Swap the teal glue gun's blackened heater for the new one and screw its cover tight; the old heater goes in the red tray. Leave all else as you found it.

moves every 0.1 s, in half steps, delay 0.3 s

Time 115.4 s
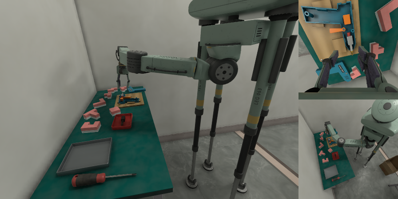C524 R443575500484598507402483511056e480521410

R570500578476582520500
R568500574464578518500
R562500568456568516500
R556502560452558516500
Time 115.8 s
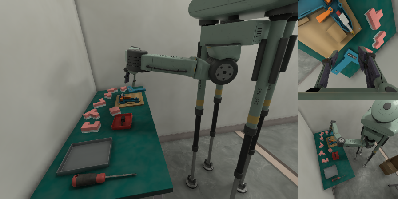C524 R454575514471594520427465558056e480520411

R550510552452550518500
R540520542456542518500
R524536524474524512500
R512546514
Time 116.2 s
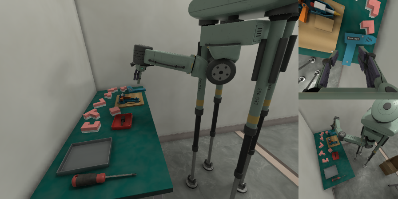C524 R467575528467594508470482594056e488516433

R502534504
hold
hold
hold
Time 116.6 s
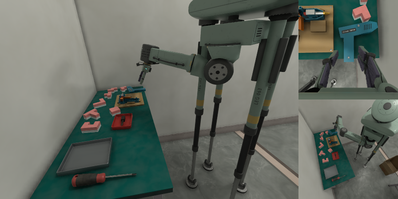C524 R474582534459591495490501599056e495518447

R500528500
R500554500500498500500
R502564500
R500550502
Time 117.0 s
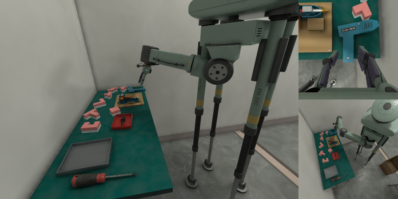C524 R473585534459591496490500599056e495520447

R500530500
R500512500
hold
R502500500500500498479
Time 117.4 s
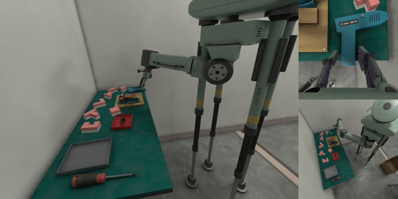C524 R474595535459591495489500599057e495524448

hold
R500500500500500500500
hold
hold
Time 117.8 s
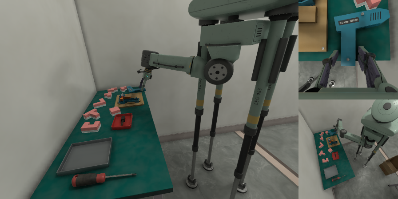C524 R474596535460592495489500599052e495525448

hold
hold
R500500500500500500492
hold
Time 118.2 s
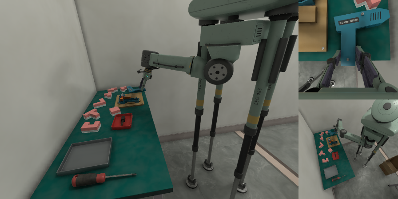C524 R474596535460591495489500599041e495525448

hold
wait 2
R500470500
R500440498
R496416486500502500500
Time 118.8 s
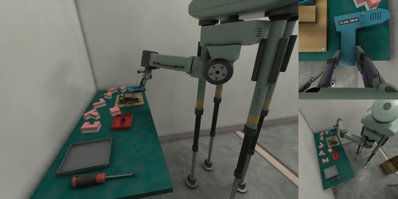C524 R474596535460591495489500599040e495525448

R492414466500506500500
R486440434500510500500
R482474406498514500500
R480496392498518500500
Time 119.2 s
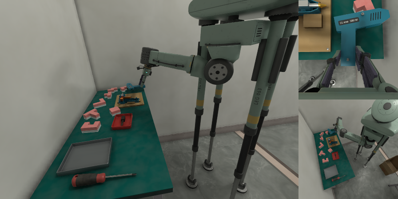C524 R474586534460591496490500599040e494520446

R480500394500518498500
R484502414498514498500
R488502434498510500500
R494500466
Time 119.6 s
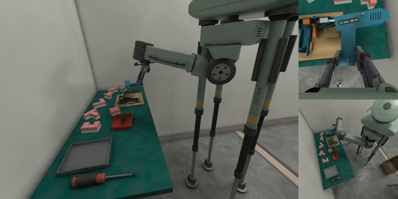C524 R470578516459591500500500600040e486512427

R498500488
hold
hold
hold
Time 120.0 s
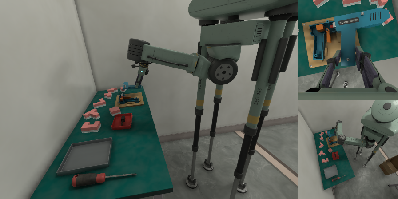C524 R468578502459591503508500600040e482510411

R496500476
R492500450
R486500422
R486500410
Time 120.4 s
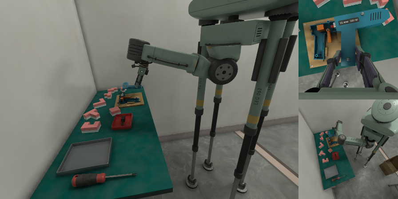C524 R468578502459591503507500600040e482510410

R486500404
R486502410
R490514432
R494526456
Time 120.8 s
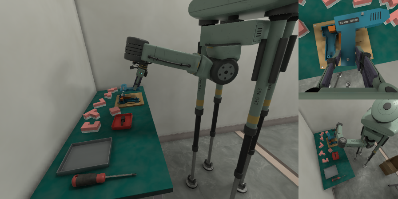C524 R465578488459591503508500600040e482508397

R498532480
R498532492500502500500
R498520498
R500508498
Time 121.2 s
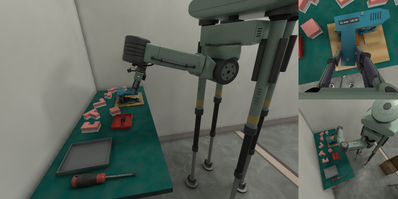C524 R463580474459591503507500600040e483508383

hold
hold
R500504502
R500508502500498500500
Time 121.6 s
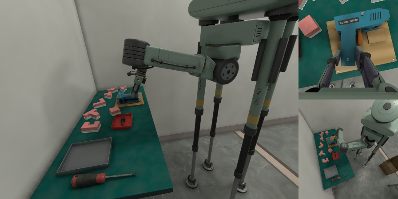C524 R463585473459591503508500600040e482511382

R500508500
R500508500
R502508500
hold
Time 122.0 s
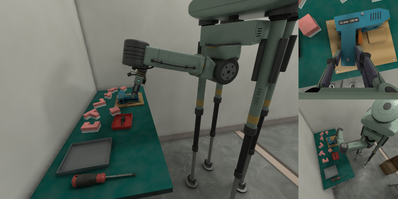C524 R463586473460591503508500600040e482511383

R502502502
R500502504
R498502502
R496500498
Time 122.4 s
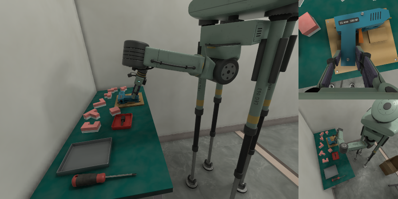C524 R463587473460591503507500600040e482512383

R498500496
R500500494
R504500494
R504500496
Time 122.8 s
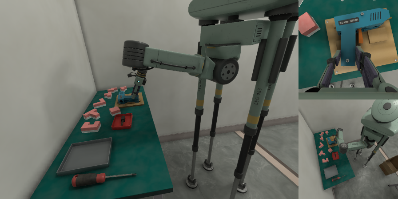C524 R463588473460591503507500600040e482512383

R504500500
R504500504
R504500506
R500500506
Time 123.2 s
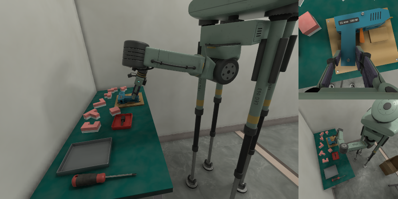C524 R464588472459591503507500600040e482512382

R498500506500502500500
R496500504
R498500498
R500502496
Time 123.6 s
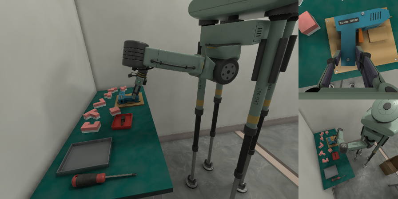C524 R464588473459591503507500600040e482512383

R500504496
R500506498
hold
R500504500
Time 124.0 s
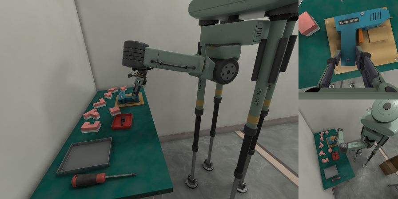C524 R464588473460591503508500600040e482512383

hold
R500502500
hold
hold
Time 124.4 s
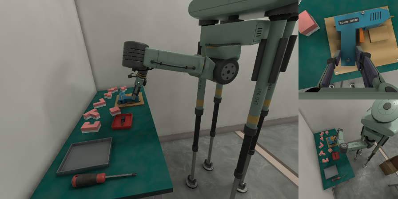C524 R463589473459591503508500600040e481513383

R500500500500500500516
hold
hold
hold
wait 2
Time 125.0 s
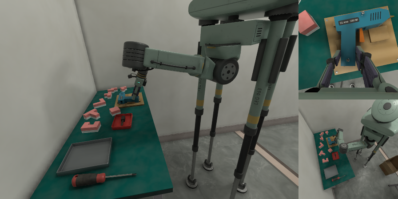C524 R464589473459591503508500600045e481513383

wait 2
R500470500
R500438494
R494420470502500496500
R490426442506500492500
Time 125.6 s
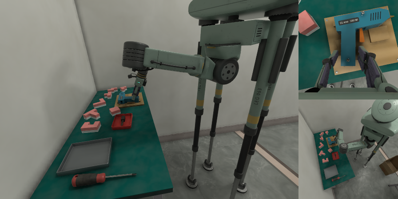C524 R464589473459591503508500600057e481513383

R482452412508500488500
R480482392508500488500
R478500382506498492500
R478502382506496496500
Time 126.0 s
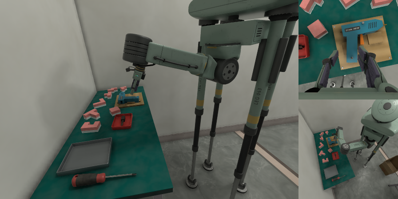C524 R463575467462592505508498600057e485507374

R476500382502496498500
R476500382500496500500
R478502384496494502500
R478502386494494504500
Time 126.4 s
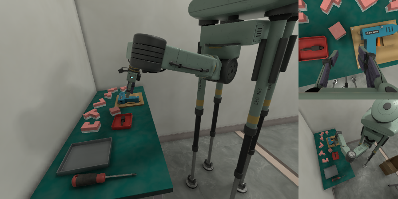C524 R458573444467594510507492599057e495509350

R476500384492492506500
R478500384492492504500
R478500384490494502500
R478500382490494502500
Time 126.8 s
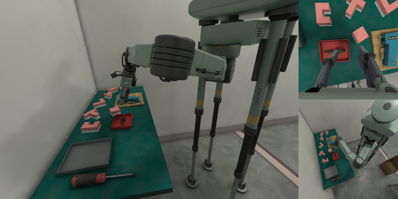C524 R453573420465593507503493600057e509511332

R476500380490492500500
R478500382492494496500
R478500382492494490500
R480502382494494486500e532510482
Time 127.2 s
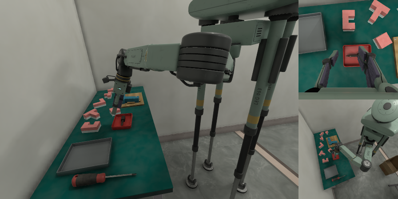C524 R448573395463593500499499600057e523511321

R478500384496494482500
R478500382498496478500
R480500384500496472500
R482502384502496466500
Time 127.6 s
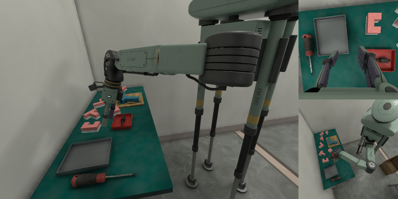C524 R444573371468595494495504600057e532512316

R480502386506494460500
R480502386508494456500
R484514406510496460500
R488530426508496464500
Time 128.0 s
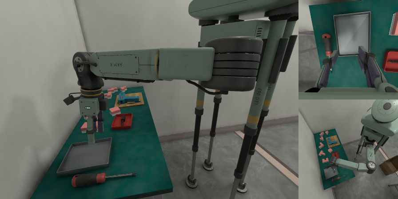C524 R439573344492600495493505600057e528514318

R492548456504498478500
R496554480
R498538494
R500514500
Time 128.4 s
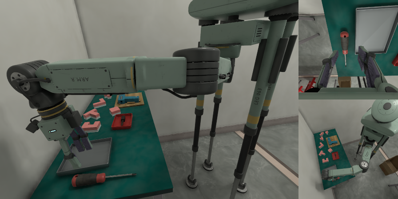C524 R436576327517599502490499600057e516518324

hold
hold
R504518502500500502500
R508538504498500506500
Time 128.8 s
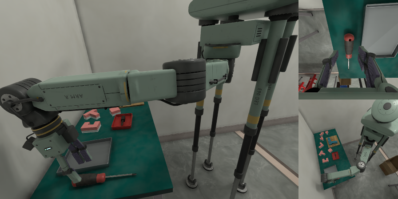C524 R436583324521598503490500600057e513522325

R508548504
R506546504500500504500
R504544504
R502536500
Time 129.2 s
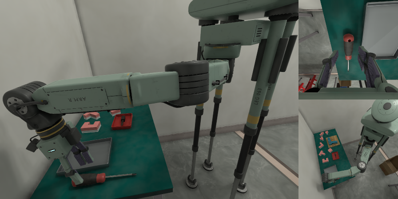C524 R437587324519598502490500600057e515523324

R500520500
hold
hold
R500500500500500500468
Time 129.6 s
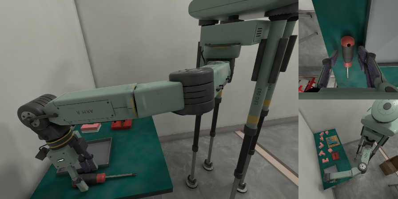C524 R438596325517598502490500600057e517527322

hold
hold
hold
hold
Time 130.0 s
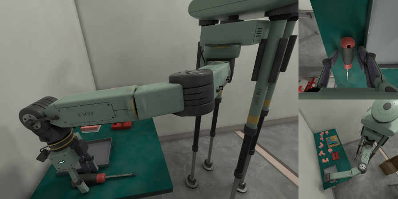C524 R437597325517598502490500600055e517528322

hold
hold
hold
hold
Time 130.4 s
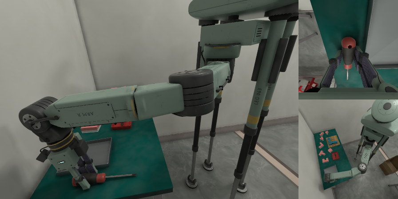C524 R437597325517598502490500600033e517528322

hold
R500466500
R500434500500500504500
R504408498498508522500
R508406498498516540500
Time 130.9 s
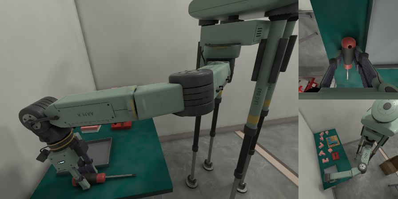C524 R438597325517598502490500600033e517528322

R510402496500520552500e614470448
R510404498502520554500
R508418498504520554500
R508428496506520556500
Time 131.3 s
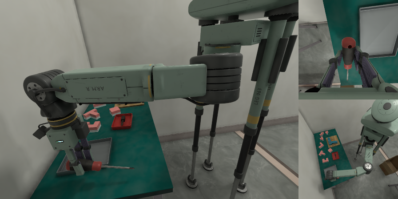C524 R438578325498600500498500600033e526519318

R508434496508520556500
R508440496508520554500
R506452496510520552500
R506464496512520552500
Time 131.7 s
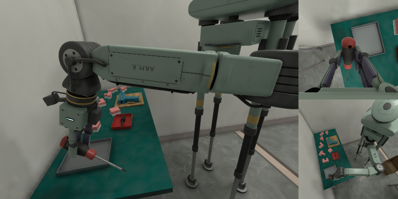C524 R440562324460591505512500599033e550519309

R506476496514520552500
R506482496516520554500
R506494496518520552500
R506506494520520550500
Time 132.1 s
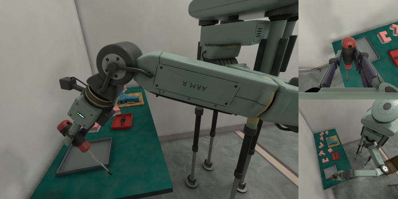C524 R442552323431570519526500597033e568533306

R504520496522520550500
R504530496520518546500
R502540498516514536500
R502546498510508522500
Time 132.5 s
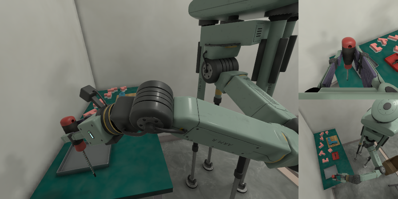C524 R443551322415537537539499592033e577561310

R500546500504504510500
R500542502
R500526500
hold
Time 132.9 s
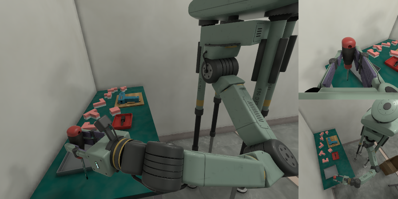C524 R444560322413513547547500588033e576584321

hold
hold
R500502500500500500500
hold
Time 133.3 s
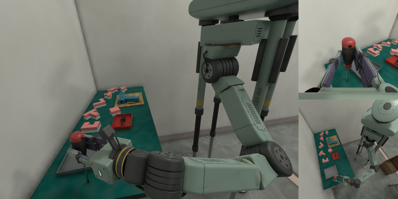C524 R444563322412511547547500588033e576589324

R498502500
hold
R500500500
hold
hold
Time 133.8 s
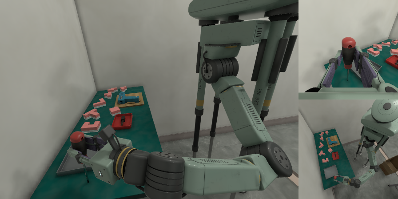C524 R444563322412511547547500588033e576589324

hold
R500502500500500500505
R498506500500500498500
R498508500498502494500
R498508502494502488500
R498508502490500480500
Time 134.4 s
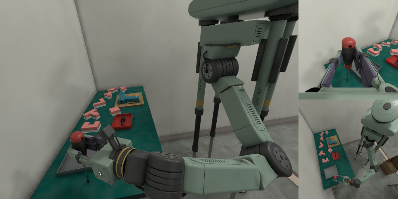C524 R444563322412511547547500588033e576589324

R498508502486500470500
R498506502482500462500
R498506502480500458500
R498506504480500458500
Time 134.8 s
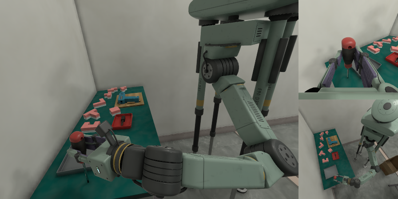C524 R444563322414524546547501588033e576581319

R498506504482500460500
R498504504482500460500
R498504504482500460500
R498504504482500460500
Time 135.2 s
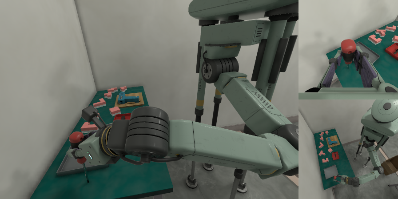C524 R443562322423549541547501588033e575566312

R498504504482500460500
R496504504480500458500
R494504504480500458500
R492506506478500456500
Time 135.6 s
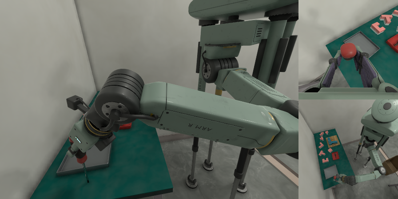C524 R443562322439572532547501588033e568547307

R490506508478500454500
R488506510478500452500
R486506510476500452500
R486504510476500454500
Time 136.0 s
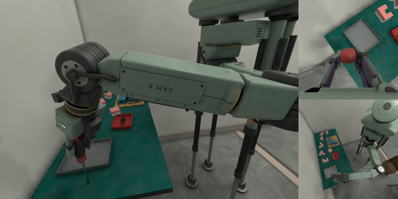C524 R442562323462590520548501588033e555529307

R488504508480500460500
R490504506486500470490
R496504504492500482500
hold
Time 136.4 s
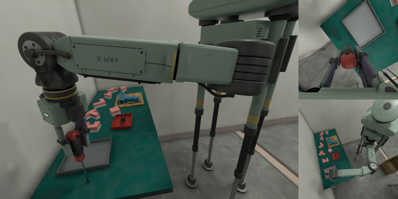C524 R438562324494600502548501588033e531513317

hold
hold
R502506502
hold
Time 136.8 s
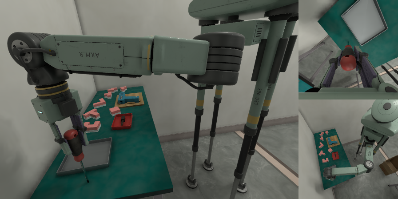C524 R438562325501600498548501588032e526511320

hold
R502502500
R502484500502496498500
R502456502502492498500
R500422504500484500500
